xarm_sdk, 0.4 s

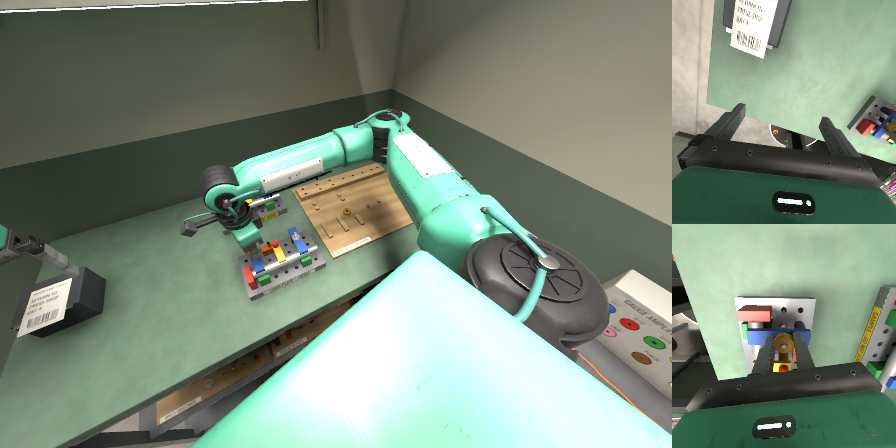R 515 -98 954, 1 0 -100, 100 0 1, 27. L 566 239 1093, 0 0 -100, 0 -100 0, 110. Base. Head -40 48. Camera 116 -50 1441, 51 -43 -75, -64 -77 0
right.set_servo_cartesian([514.5, -98.4, 954.4, 179.6, 0.2, 89.9])
right.set_gripper_position(209)
left.set_servo_cartesian([566.5, 238.6, 1092.9, 180.0, 0.1, 0.0])
left.set_gripper_position(850)
base.move(0.0, 0.0, 0.0)
head.move(-39.8, 48.3)

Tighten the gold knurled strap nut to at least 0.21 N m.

right.set_servo_cartesian([514.9, -98.7, 954.6, 179.7, 0.3, 89.7])
right.set_gripper_position(309)
left.set_servo_cartesian([566.2, 238.4, 1093.1, 180.0, 0.1, 0.0])
